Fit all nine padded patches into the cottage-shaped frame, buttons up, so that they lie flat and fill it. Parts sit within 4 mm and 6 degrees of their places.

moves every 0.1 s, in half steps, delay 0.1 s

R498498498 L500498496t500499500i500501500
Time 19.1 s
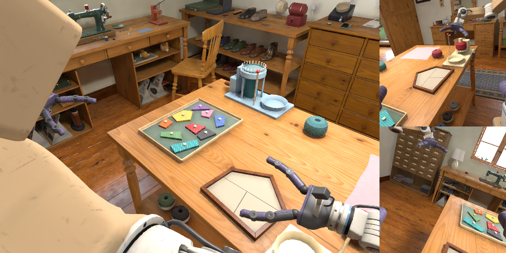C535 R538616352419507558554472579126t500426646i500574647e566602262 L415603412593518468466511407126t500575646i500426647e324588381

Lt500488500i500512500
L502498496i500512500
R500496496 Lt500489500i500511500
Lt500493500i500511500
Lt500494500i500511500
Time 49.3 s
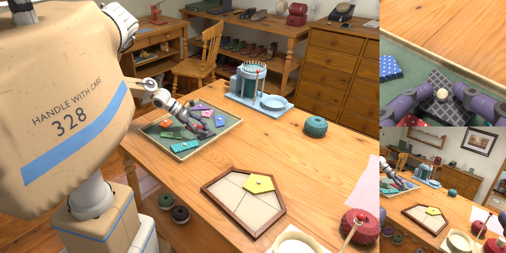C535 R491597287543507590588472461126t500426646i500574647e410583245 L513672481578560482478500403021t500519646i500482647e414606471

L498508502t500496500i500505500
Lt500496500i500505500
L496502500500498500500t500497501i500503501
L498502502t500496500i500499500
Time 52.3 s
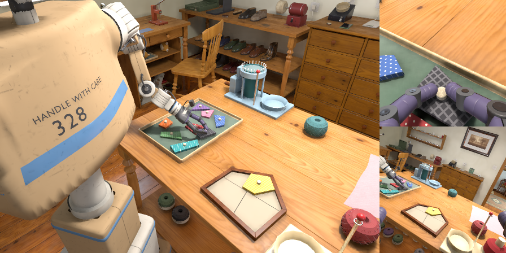C535 R492597287543507590588472461126t500426646i500574647e410583245 L513671481578560483478500402008t500511645i500486646e441578509

L540454461500498500500
L561466439t500497499
L571480419500496498500
L570492407
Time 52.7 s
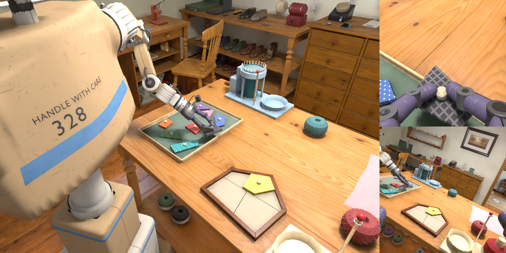C535 R491597287543507590588472461126t500426646i500574647e410583245 L521662474578560483480500402009t500512646i500486646e447575510

L565496396500498500500t500496499i500506498
L558496389500498500500t500496498i500508497
L551496381500496500500t500495498
L541496383i500509497
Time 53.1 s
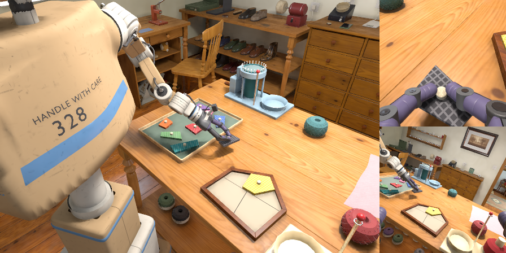C535 R491597287543507590587472461126t500426646i500574647e410583245 L536661453579559486482500402009t500511646i500486646e448592501

L533496381498498500500t500494498
L527498382498498500500e525572399
L521496381498496500500i500510497e528564390
L515496388500496500500i500510496
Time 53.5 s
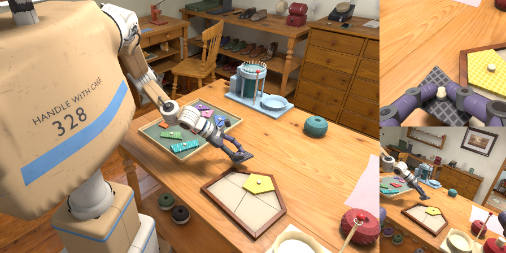C535 R491597287543507590587472461126t500426646i500574647e410583245 L544661428579559488485500401008t500511646i500486646e452610481

L508498392500496500500t500496498i500507497
L504498399500496500500t500498499i500505498
L503496399500496500500e522518393
L501496403500496500500e523508399
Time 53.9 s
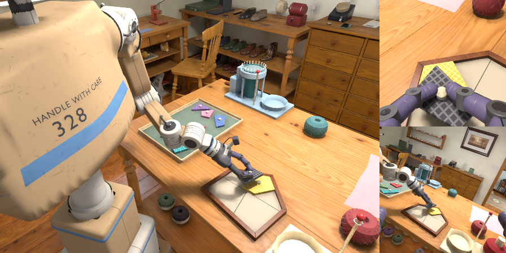C535 R491597287543507590587472461126t500426646i500574647e409583245 L547661404580560490487500401008t500512646i500487646e457619457

L498496410i500504498e519502403
L496498414500496500500e513496406
L497504418e512490408
L496510426500496500500e513486420
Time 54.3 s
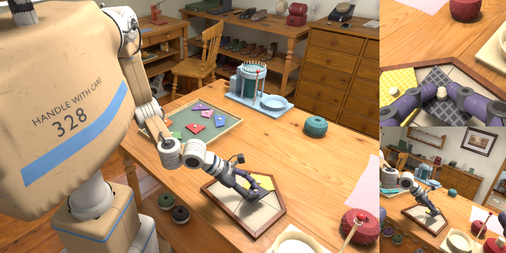C535 R491597287543507590587472461126t500426646i500574647e409583245 L547661385580559492490500400009t500512646i500486646e461620437

L493522442t500496498i500506498e517484440
L496526462t500495498i500507498e518486462
L498522482i500508497e516492480
L500512496498500502500t500494498i500509497e511496493
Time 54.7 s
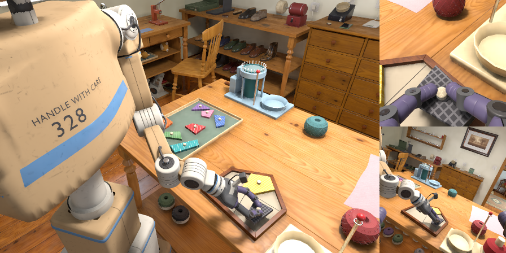C535 R491597287543507590587472461126t500426646i500574647e409583245 L547665372580559494492501400009t500512646i500486646e464617424

Lt500496499i500507498e506498499
Lt500498499i500505498
L498498502
Lt500497499
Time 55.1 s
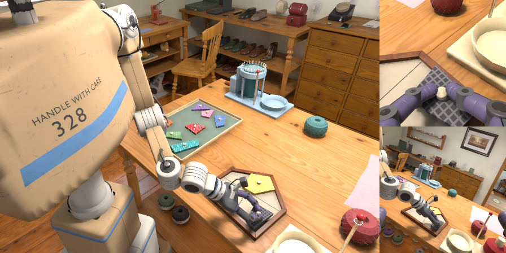C535 R491597287543507590587472461126t500426646i500574647e409583245 L547667371580560494492500400009t500512646i500486646e465616424

Li500504499
Le514498502
Le523498507
L500498502500498500500e523496503
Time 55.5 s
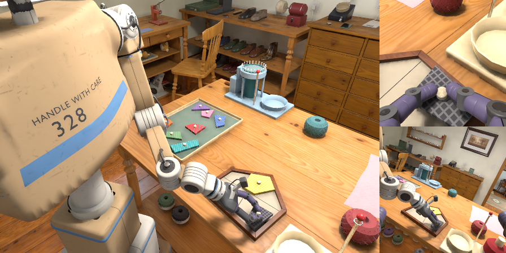C535 R491597287543507590587472461126t500426646i500574647e409583245 L547668371580560494492500400009t500512646i500486646e466616424

L500502502500492500500e517492488
L500504502500490500500e509490477
L498504502e504494479
L498506502500498500500e503496490
